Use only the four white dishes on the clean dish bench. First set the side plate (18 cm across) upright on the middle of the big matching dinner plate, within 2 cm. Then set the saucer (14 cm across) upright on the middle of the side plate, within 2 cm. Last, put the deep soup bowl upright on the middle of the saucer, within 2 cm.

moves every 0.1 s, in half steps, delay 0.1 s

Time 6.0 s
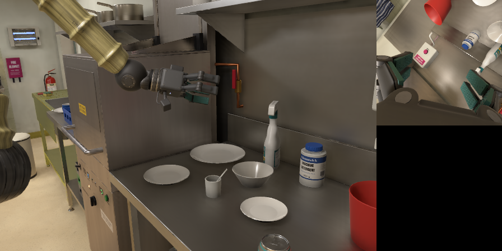C516 R517538466597524505486539591112e382439432

hold
R501504504498496500500
R503510514492490502500
R506518525484482502500
R507528537478472503492
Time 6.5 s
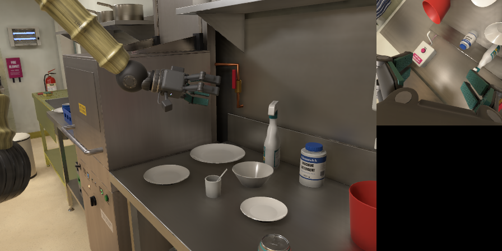C516 R518539468596525509481543588112e384438431

R505538546472464503500
R504546550467458502490e558498501
R498550552465456500500e550504513
R490552554465456498489e564500501
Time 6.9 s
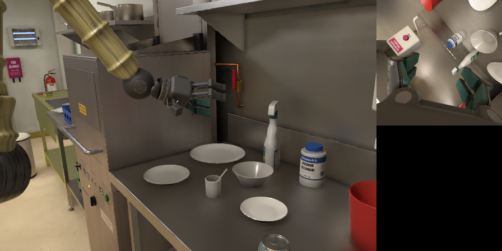C516 R519550480590531531456563564094e399437430

R487554548467456498500e571500495
R487556542468454495490e557508513
R481560542468452493500e557510515
R473562541468452493490e568508502
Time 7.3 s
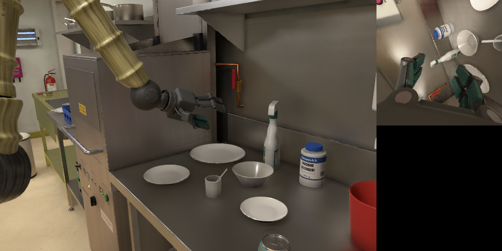C516 R516562490577539551442577528073e411439433

R471562536470452493500e575508496
R470564530473452492489e576512498
R464566529475450491500
R457568529477450489489
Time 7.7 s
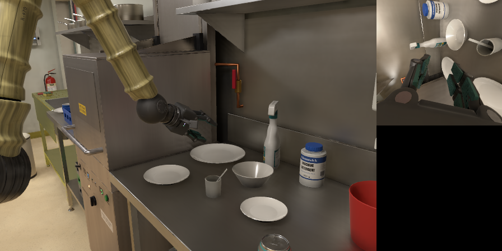C516 R510575496561546564443582494052e423440434

R452570522479448489500e572524510
R448572516481448490488e573528513
R445574511483446490500e576532515
R440574506487446489491e576536519
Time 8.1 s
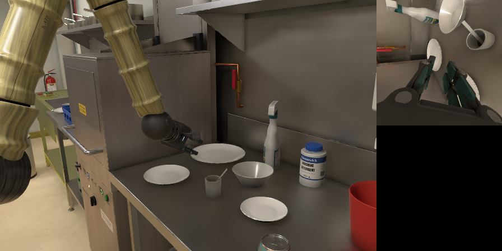C516 R498592501534554577463583458028e442448438

R436576501491446490500e576544525
R433576493495444489500e578552533
R438572488500448490500e574556534
R445564484502456491500
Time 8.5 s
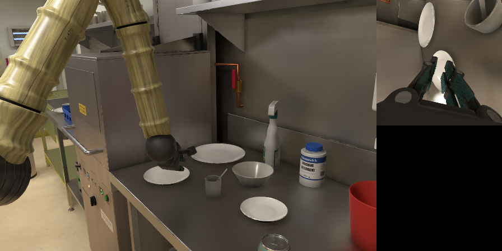C516 R484609500507555583490583445020e458458445

R456550486504466493500
R471532489505478495500
R484516492503488497500
hold
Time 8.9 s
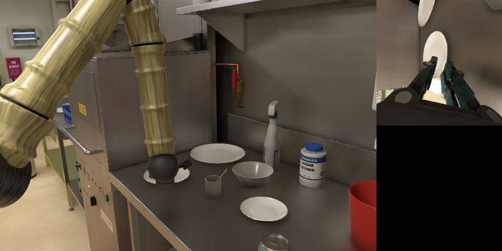C516 R477617497495553585502585447020e466466449

R498500499
hold
hold
R499508506
R499520513
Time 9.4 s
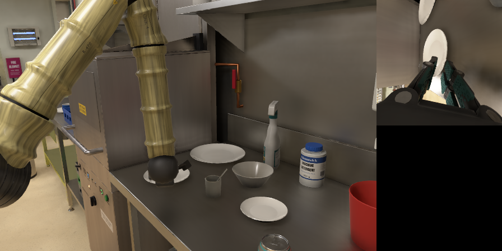C516 R477617497494553585503585447020e467467449

R501530520
R502534526
R500528527e507528531
R498516525
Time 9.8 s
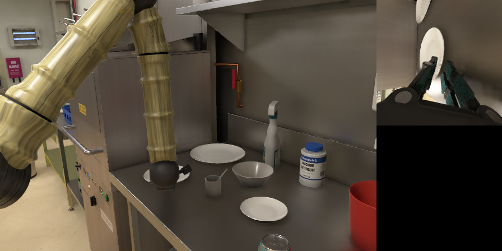C516 R477623501494553585503585447020e470472454

R495508524
R497506521
R499502515
R500500508
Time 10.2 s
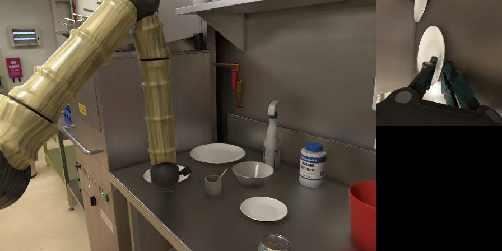C516 R477626507494553585503585447020e470475458

hold
R498498499
hold
hold
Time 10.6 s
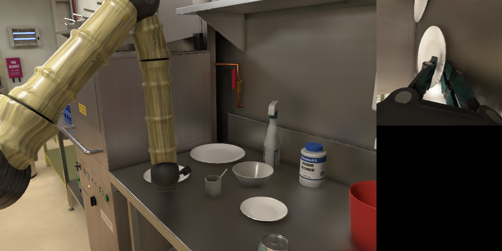C516 R477626508494553585503585447020e470475458

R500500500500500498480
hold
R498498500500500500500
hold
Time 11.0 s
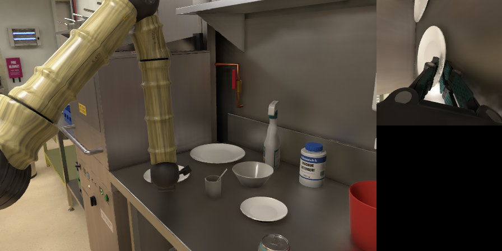C516 R477626508494553585504585447008e470475458

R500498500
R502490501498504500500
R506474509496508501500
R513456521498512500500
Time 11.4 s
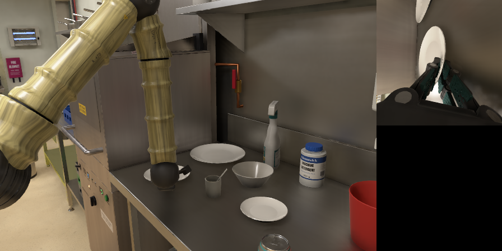C516 R477625508495552585503585448008e469475458

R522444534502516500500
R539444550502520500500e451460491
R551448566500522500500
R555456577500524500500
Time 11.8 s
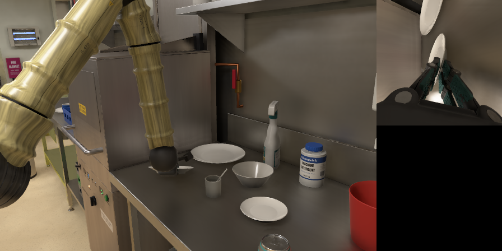C516 R483614515505553585497585447010e460465454

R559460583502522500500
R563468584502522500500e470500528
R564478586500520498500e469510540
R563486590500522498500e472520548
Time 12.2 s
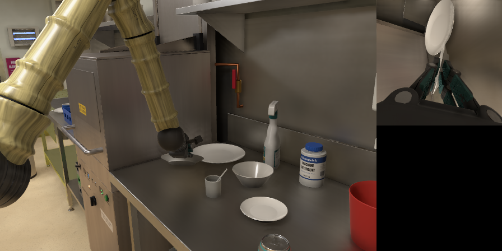C516 R498605535520553582487585448009e451463459

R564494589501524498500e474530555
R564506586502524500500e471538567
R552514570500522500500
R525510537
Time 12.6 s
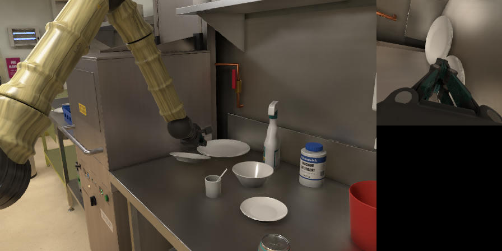C516 R512605554533553578478585452000e446470471

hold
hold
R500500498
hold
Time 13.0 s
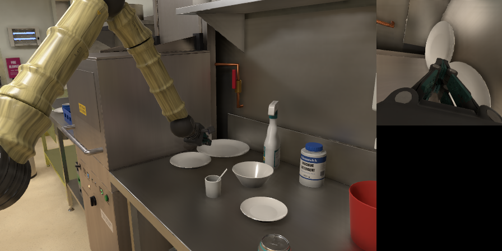C516 R513605557536553577477585452000e446471472

R498500499
R486498491498502500500
R472500486495504503510
R452502479489506505507
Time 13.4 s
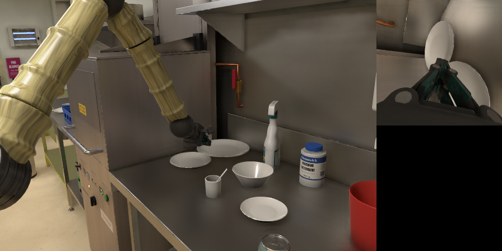C516 R513606556536554576476584452000e444471473

R437506470487510507512
R423508463487512507500e411478515
R416510458489514505510
R413516461496514501500
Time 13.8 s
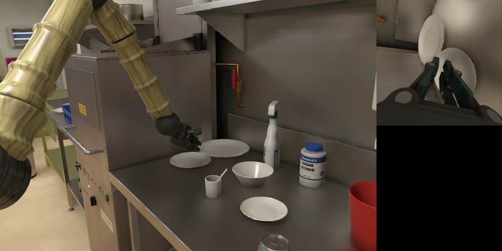C516 R499607550538562569469579447012e431466474

R416524465505514497500
R434536475510514491500e381548563
R457546485512514489500e400568571
R479542497510510491500e442562557
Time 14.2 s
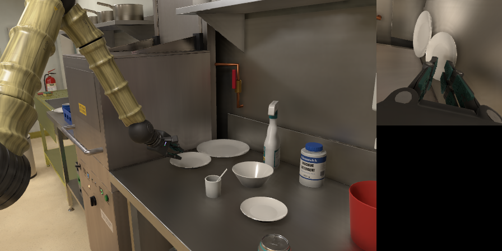C516 R482613542547559566465581452019e406470484

R497530503507506494500e472544538
R502514501e490524519
R500504500
hold
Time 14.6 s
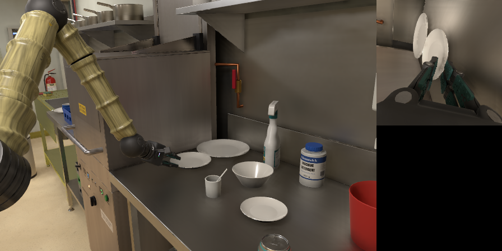C516 R480620542553553566467585458019e397480493

hold
R502512501
R505522505
R507526511
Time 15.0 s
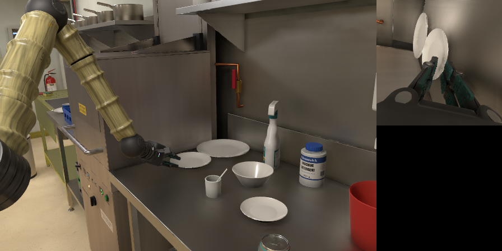C516 R480621542553553566467585458019e399482494

R510524514
R512516516
R514510515
R514506515e506512509
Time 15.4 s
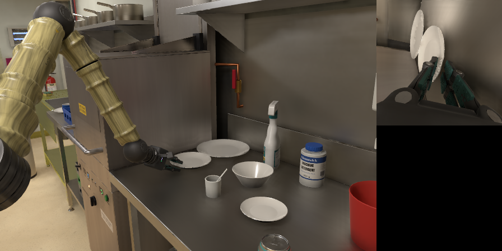C516 R482626545553553566467585458019e401486497

R511504514
hold
hold
hold
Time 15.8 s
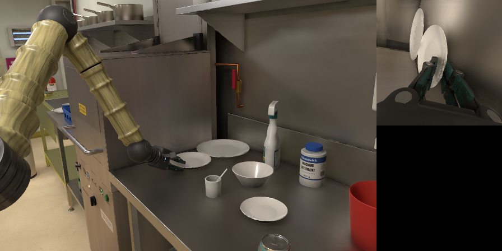C516 R484627548553553566467585458019e402487498

hold
R500500500500500500481
hold
hold
